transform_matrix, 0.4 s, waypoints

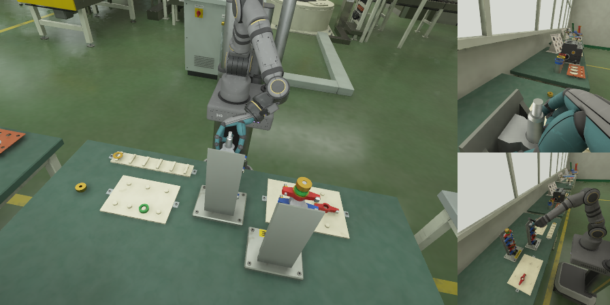R 554 45 265, 64 -1 -77, 0 -100 2, 27, tips 13 12 105, 13 66 105, 5 37 61. Base. Camera 1080 92 721, -75 -6 -66, -17 98 10
matrix: 0.766 0.004 0.643 0.554 0.018 -1.000 -0.015 0.045 0.642 0.023 -0.766 0.265; gripper: 0.027; thumb: 0.013 0.012 0.105; index: 0.013 0.066 0.105; middle: 0.005 0.037 0.061
base: 0.000 0.000 0.000

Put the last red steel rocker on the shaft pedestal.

matrix: 0.766 0.015 0.642 0.512 0.025 -1.000 -0.007 0.058 0.642 0.021 -0.766 0.265
